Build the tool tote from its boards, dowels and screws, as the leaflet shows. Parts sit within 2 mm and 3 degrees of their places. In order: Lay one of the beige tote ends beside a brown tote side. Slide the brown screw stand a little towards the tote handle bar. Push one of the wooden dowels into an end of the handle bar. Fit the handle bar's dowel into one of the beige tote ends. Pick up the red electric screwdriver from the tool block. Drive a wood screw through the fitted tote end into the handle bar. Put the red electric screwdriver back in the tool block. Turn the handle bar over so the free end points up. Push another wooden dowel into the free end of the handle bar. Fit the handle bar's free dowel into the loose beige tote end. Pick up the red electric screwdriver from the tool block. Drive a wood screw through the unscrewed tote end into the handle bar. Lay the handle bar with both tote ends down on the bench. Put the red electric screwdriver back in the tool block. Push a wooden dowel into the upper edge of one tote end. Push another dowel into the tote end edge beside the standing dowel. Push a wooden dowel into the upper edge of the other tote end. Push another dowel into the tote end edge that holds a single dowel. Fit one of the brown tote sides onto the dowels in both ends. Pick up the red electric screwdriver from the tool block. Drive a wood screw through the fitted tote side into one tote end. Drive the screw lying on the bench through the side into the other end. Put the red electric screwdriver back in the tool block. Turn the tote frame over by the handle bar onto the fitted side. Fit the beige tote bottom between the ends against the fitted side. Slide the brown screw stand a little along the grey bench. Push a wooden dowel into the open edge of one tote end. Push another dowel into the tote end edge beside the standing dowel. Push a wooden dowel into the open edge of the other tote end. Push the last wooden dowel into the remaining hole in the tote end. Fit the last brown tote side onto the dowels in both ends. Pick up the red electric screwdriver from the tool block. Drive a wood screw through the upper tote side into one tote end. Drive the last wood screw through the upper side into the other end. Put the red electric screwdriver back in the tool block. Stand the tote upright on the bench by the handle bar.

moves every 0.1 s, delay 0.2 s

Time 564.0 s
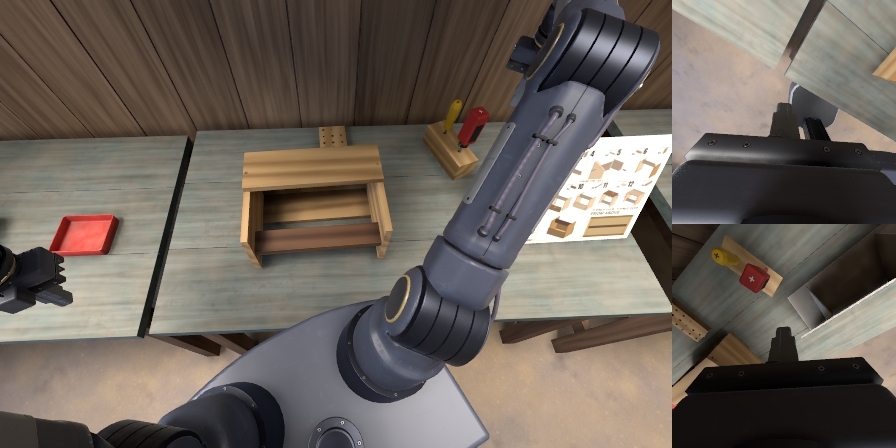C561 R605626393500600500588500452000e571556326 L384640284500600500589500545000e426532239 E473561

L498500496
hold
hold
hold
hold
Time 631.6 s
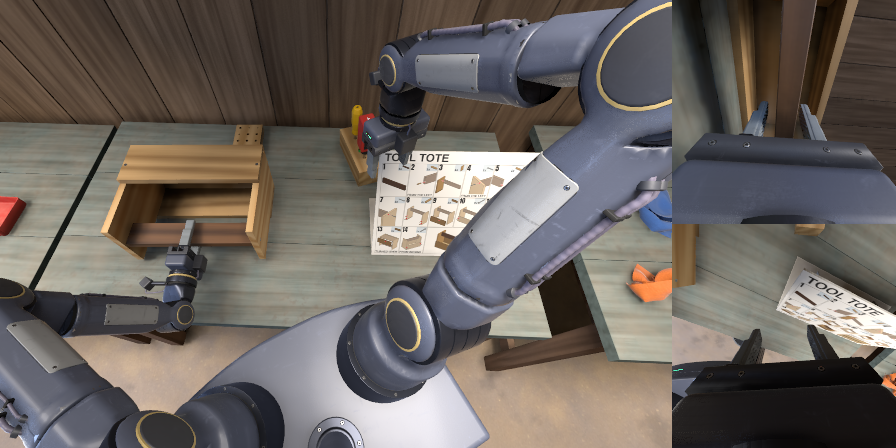C561 R530631351500600499589500545066e561533291 L411684346500500600500400500044e378615271 E473561

L500499499500500500460
L500499499500500500460
L500500499500500500460
hold
L500499499500500500460
hold
L500500499
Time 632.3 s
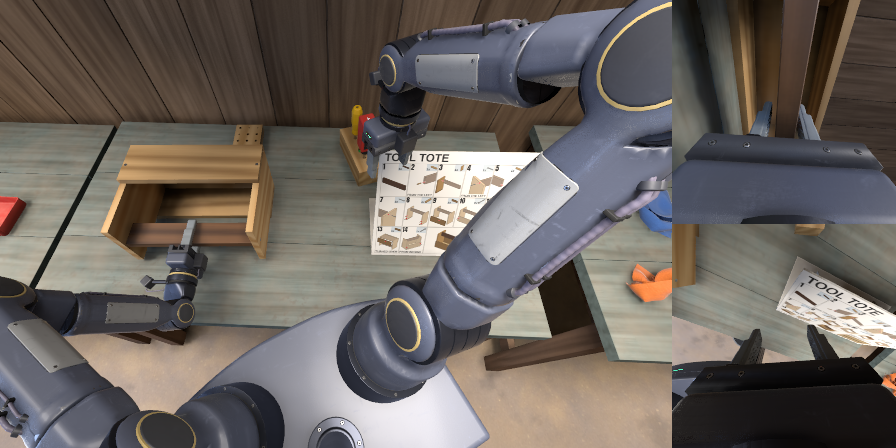C561 R530631351500600499589500545066e561533291 L411683346500500600500400500021e378615271 E473561

hold
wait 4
L500492499494500500500
L500483500488500500500
L500476499483500500500
L500474498481500500500
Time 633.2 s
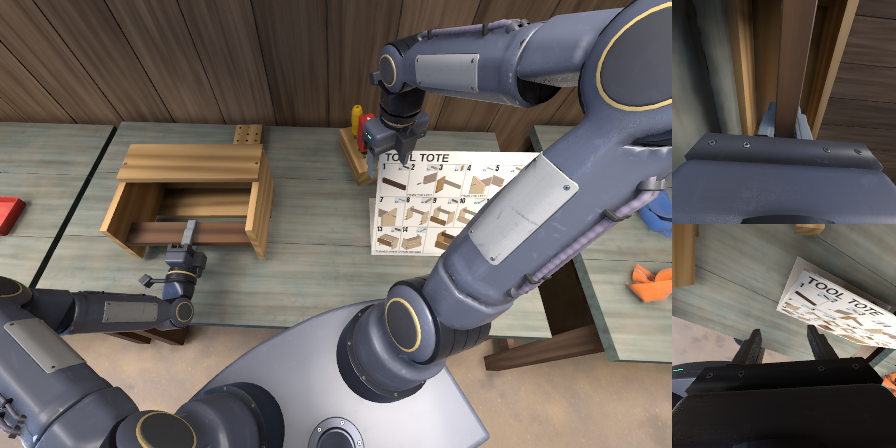C561 R530631351500600499589500545066e561533291 L411680347500506600500400506020e378608270 E473561

L500472500478500500500e518427496
L501472503477501501500e526424494
L501473504477501501500
L502477504478501500500
L502480505477500500500
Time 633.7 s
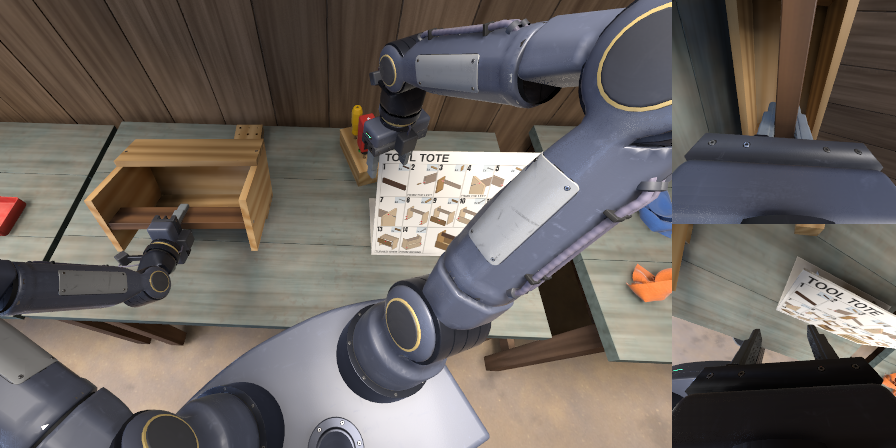C561 R530631351500600499589500545066e561533290 L410667349500539592500408539020e387574268 E473561

L501482506477500501500
L501484507477501500500
L501487507477501500500
L501490508477501500500
L502493508478500500500
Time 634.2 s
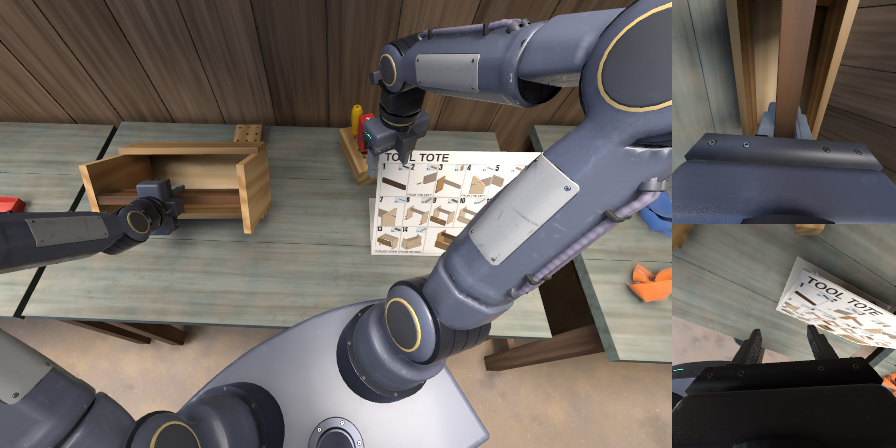C561 R530631351500600499589500545066e561533291 L410657356500568573500427568020e404554267 E473561

L502495509478500500500
L501497509477500500500
L501500510476501500500
L501502511477500500500
L501504513477500500500
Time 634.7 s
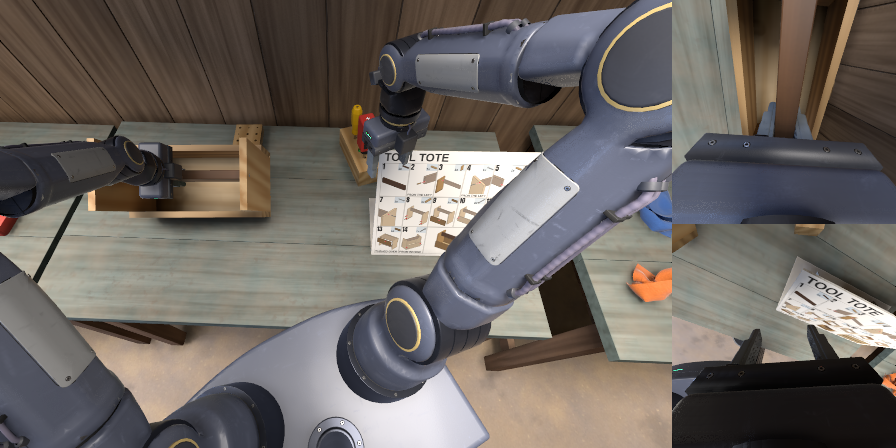C561 R530631351500600499589500545066e561533290 L410654363501590543500457590020e421552277 E473561

L500504516480500501500
L498500519485500501500
L494494517489500501500
L486484504493500501500
L478485491497500501500
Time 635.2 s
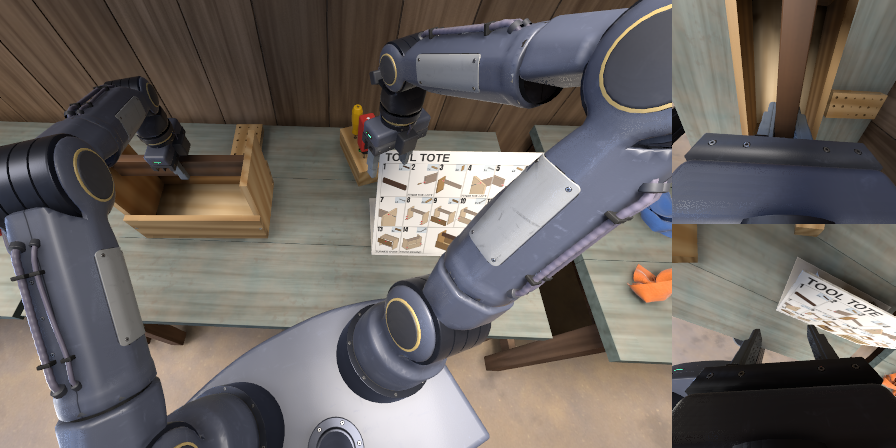C561 R530631351500600499589500545066e561533289 L410658370501600502500498600020e428574296 E473561

L473489485
L476497483
L485501488
L494504495
L499502498
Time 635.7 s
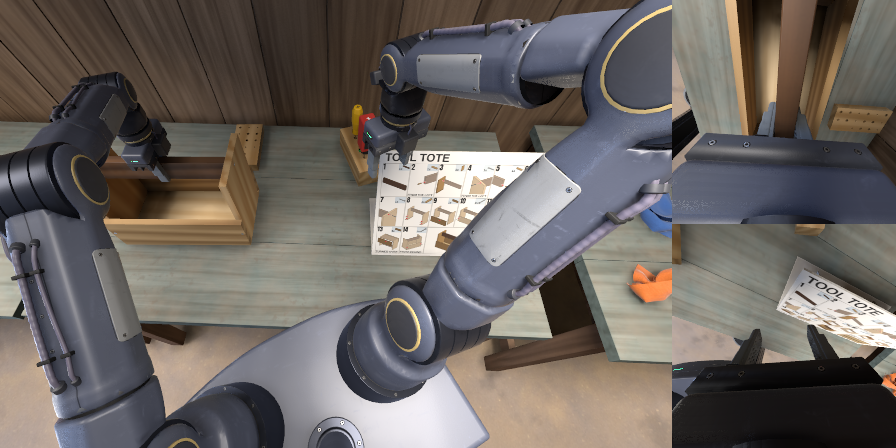C561 R530631351500600499589500545066e562533290 L399658365500600499500501600020e423574294 E473561

L501498499
hold
hold
hold
L500493499500500500500
hold
